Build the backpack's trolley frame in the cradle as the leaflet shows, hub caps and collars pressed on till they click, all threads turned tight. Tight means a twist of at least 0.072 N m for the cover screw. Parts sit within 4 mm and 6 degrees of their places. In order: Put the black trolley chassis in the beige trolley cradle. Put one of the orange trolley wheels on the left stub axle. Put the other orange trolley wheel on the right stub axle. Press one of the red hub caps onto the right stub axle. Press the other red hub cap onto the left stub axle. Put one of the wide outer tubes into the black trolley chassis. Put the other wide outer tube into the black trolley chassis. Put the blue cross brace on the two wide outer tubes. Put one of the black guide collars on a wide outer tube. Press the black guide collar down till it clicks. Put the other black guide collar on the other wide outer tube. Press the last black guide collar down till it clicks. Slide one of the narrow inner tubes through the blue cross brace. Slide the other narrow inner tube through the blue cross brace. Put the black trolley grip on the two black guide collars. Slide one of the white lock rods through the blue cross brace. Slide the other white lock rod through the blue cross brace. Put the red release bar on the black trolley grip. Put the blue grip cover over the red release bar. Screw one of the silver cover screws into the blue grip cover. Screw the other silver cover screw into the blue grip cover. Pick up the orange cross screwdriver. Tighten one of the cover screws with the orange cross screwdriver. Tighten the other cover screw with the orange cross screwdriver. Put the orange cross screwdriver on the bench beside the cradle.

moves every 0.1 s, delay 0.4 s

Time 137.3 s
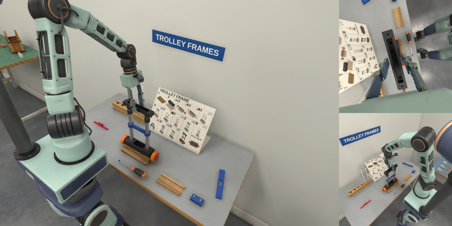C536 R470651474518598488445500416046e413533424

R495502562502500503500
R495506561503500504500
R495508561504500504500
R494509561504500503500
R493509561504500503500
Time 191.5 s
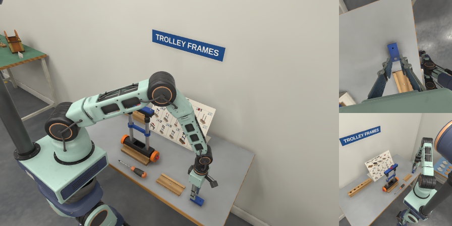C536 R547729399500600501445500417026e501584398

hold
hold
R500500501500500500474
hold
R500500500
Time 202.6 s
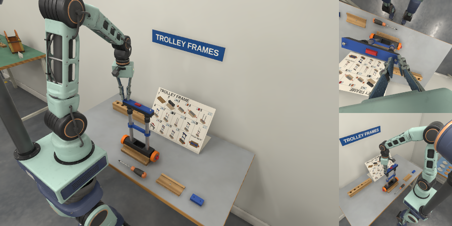C536 R454642484499600500400499498018e427530409

R541505453508485506500
R539514453508485505500
R532528455508485505500
R524541461509485505500
R513552470509486504500
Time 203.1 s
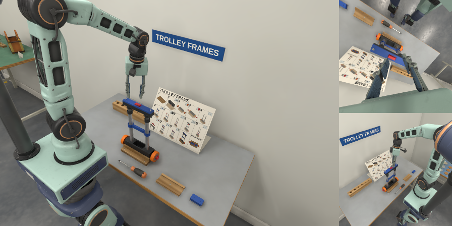C536 R473632463487598512404490475046e424528399

R505559475510486503500
R498561482510486502500e552517502
R494562486511486502500
R491562489511487502500
R489562490511487502500
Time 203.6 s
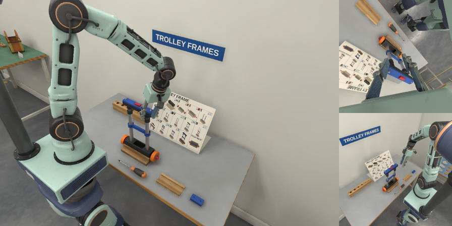C536 R487653443472593523415487448046e445533405

R488562491512487502500
R489562491513488501500
R489561492513489500500
R489559492512490500500
R491550493507494500500
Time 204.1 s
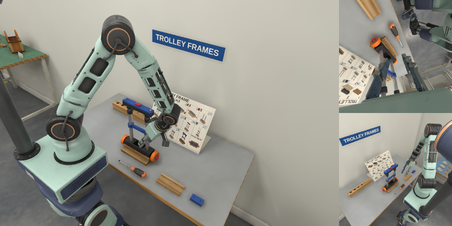C536 R482688436458584533432495427046e479552402

R494539496
R497521498
R500506499500500499500
hold
hold
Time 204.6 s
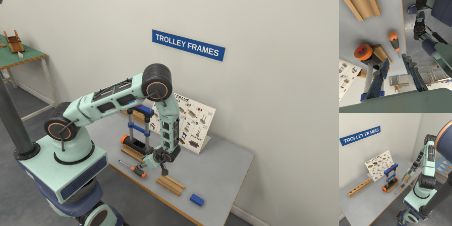C536 R477718432449575542445509417046e500581392

R500508500499499500500
R501517500499498500500
R501521500
R501520500
R500517500
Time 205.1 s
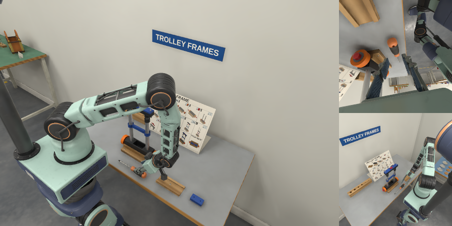C536 R477722431450576542445509417046e501583392

R500512500
R501507500
R500504500
hold
hold
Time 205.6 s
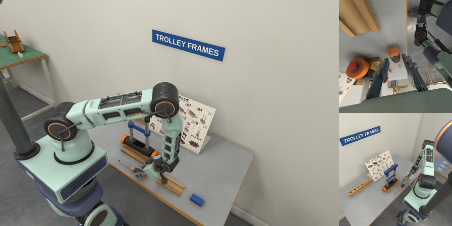C536 R477732431449576540447509416046e504592393

R500500500500500500482
hold
hold
hold
hold
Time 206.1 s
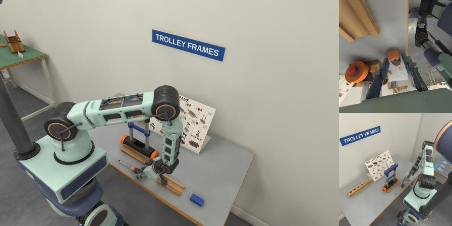C536 R477734431449576540447509416046e505593393

hold
R500484500500500500495e495485499
R502469499499500500500e489468501
R513464494495500498500e485461510
R526465489491501496500e481457520
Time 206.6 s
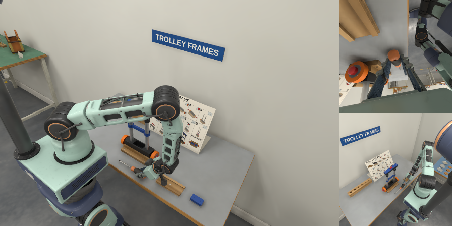C536 R477733431449576540447509416032e505593393

R537466484483503493500
R544466481475505488500
R547465481472506485500
R548464481472507483500
R548465480473507482500
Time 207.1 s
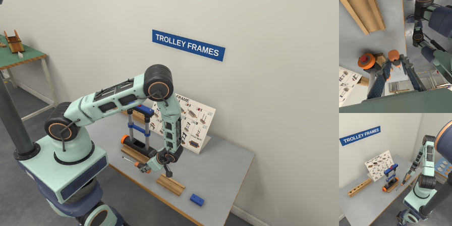C536 R488716427456585529445501417032e495571401

R550465479473508480500
R551468477473508479500
R553472474474507478500
R555480471475507477500
R554488469477506476500
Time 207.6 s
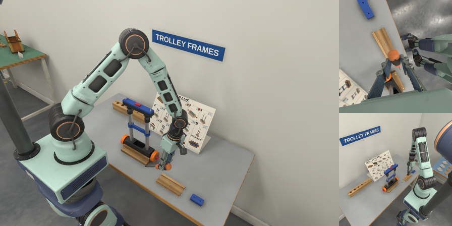C536 R514697417490599487431483430032e471555429

R552495468478505475500
R547501469481504477500
R533509478487501484500
R519514487493500491500
R508511494
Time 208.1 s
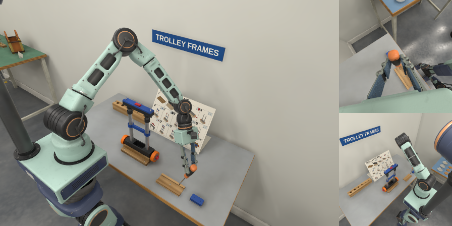C536 R543687403526581447416492446032e462572458

hold
hold
R500500500
R500501500
R499503500
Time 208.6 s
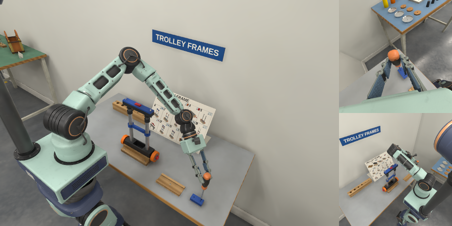C536 R553691397538569438415500448032e462590468

R498505499
R498506499
R499505500
R499503500
hold
hold
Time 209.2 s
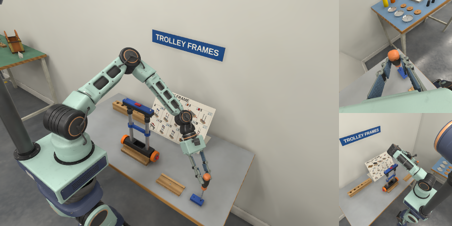C536 R553693396538569438415500448032e463591468

R502502499507500504500
R503501499513500508500
R503501498517500509500
R501501499517500509500
R500501499516500509500
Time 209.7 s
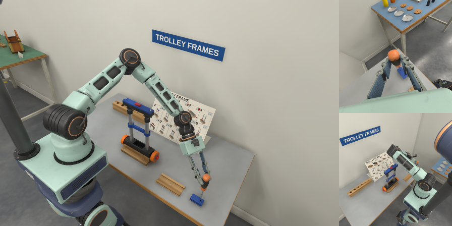C536 R553693397537571440415500448032e465588465

R500502499516500510500
R500502499517499510500
R501502499518499509500
R500502499518500509500
R500503498517500509500
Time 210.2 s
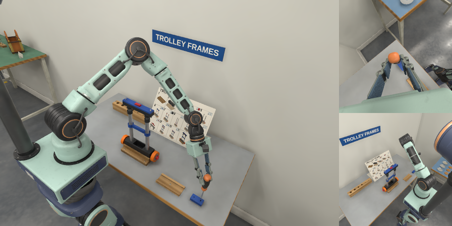C536 R554692395521591464414499448032e479568438

R500503499517500510500
R500503499517500509500
R500503499511500506500
R499503500505500502500
R499503502
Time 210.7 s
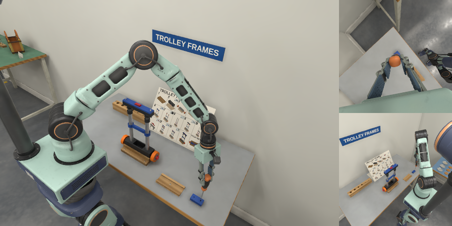C536 R555692394504600492415499448032e487563411

hold
hold
R500502500
R500501500500500500490
hold
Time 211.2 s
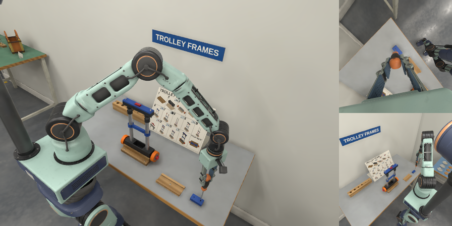C536 R555692394499600501415500448031e490565405

hold
hold
R500500500
hold
hold
hold
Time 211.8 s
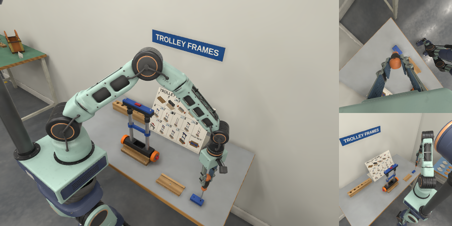C536 R555692394499600501415500448031e490565405

R497486503500496499500
R493472507500490499500
R486465516500477500500
R479467524500465501500
R476467527499460500500
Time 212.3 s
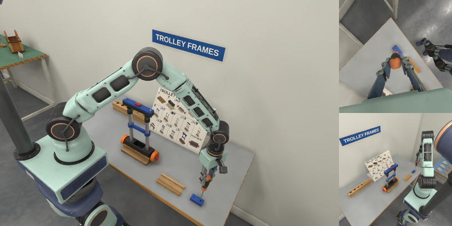C536 R554690394499600501416500446031e488563405

R475467527500460500500
R475466528500459500500
R475467527500459501500
R475467527500459501500
R476467527500460500500
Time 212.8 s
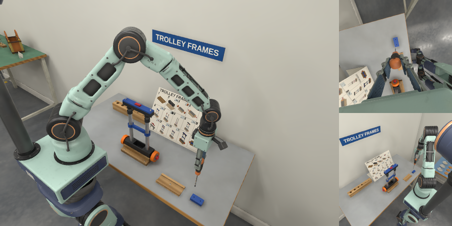C536 R542670407500600501470501405031e473548405

R476468527500460500500
R475468528500460501500
R475467528500459501500
R475467527500459501500
R475467527500459500500
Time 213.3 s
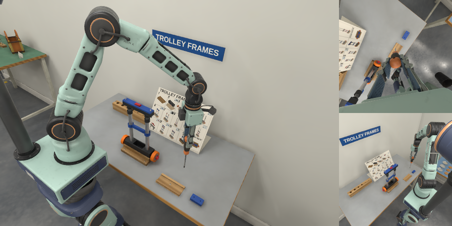C536 R529653420501600500538500408031e455537403

R476467527500460500500
R476467528500459501500
R476468528500460501500
R476468527500460500500
R476467527500459500500
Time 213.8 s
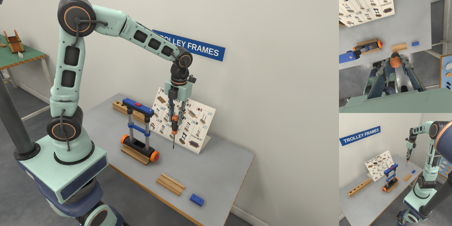C536 R513633436501600500595499469031e439531401

R475467528500459501500
R476468528500459501500
R476468527500460500500
R476468526500461500500
R480477522500468500500
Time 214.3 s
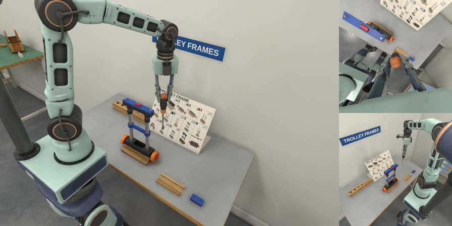C536 R499615450500600500590500544031e429529400

R486488516500478501500
R493496508500488501500
R498499503
hold
hold
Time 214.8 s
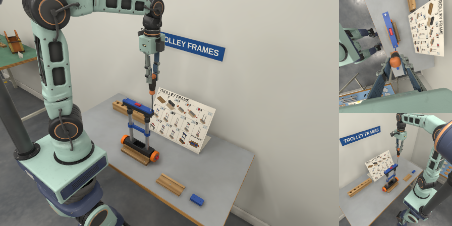C536 R488603461501600499553500585031e424529400

hold
hold
hold
hold
R500499500
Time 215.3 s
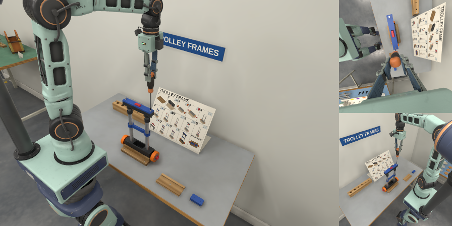C536 R488603462500600499550500587031e425529400

R501498501
R501501501
R500504500
hold
R500501500501501500500
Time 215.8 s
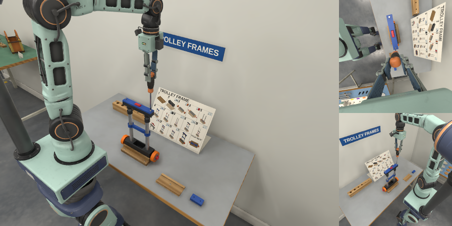C536 R488603462500600500550500587031e425529400

hold
R500500500500500500500
R500500500
hold
hold
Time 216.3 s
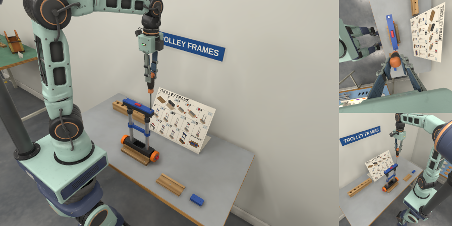C536 R488604462500600500550500586031e425529400

R500500499500523500500
R499500499500547500500
R499500500500556500500
R499500500500556500500
R499500500500556500500
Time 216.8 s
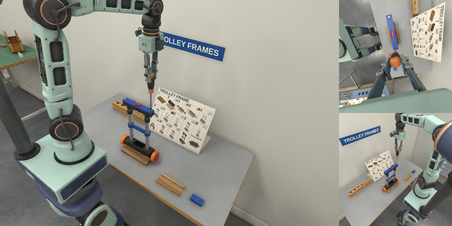C536 R488604462500600500561500579031e425529400

R499500500500556500500
R499500501500555500500
R499500501500556500500
R499500501501556500500
R500500501501556500500
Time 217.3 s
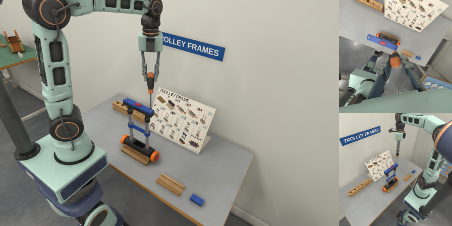C536 R487604462500600500599500485031e424529400

R500500500500556500500
R500500501500556501500
R500500501501556500500
R501500501500555500500
R501500501500556500500
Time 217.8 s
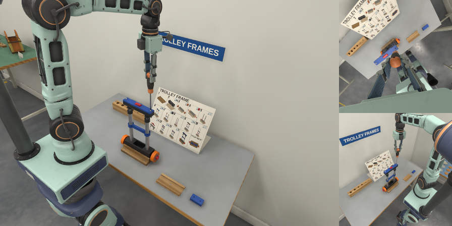C536 R487604462500600500525500403031e424529400

R501500501500556500500
R501500500501556500500
R501500500501556500500
R501500500500557500500
R501500500500556500500
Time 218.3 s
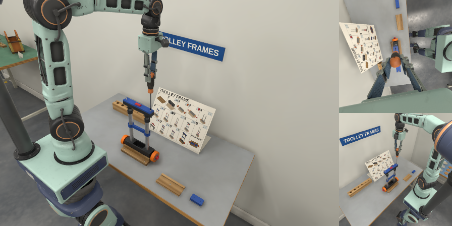C536 R487604463500600500436500423031e425529401

R501500500500555500500
R500500500500552500500
R500500500500532500500
R500500500500511500500
hold
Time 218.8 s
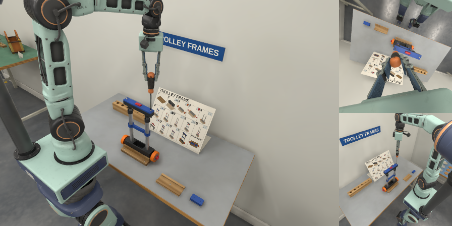C536 R488604463500600500404500528031e425529401

hold
R500495500500495500500
R500491499500488500500
R500492499500480500500
R500497500500472500500
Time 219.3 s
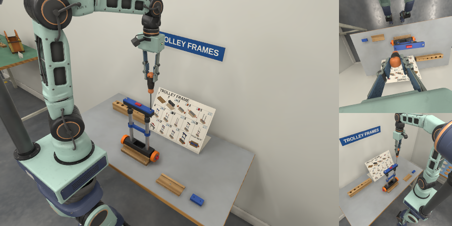C536 R488604463500600500411500545031e425529401

R500499501500459500500
R499500501500448500500
R499500500500443500500
R499500500500442500500
R499500500500442500500
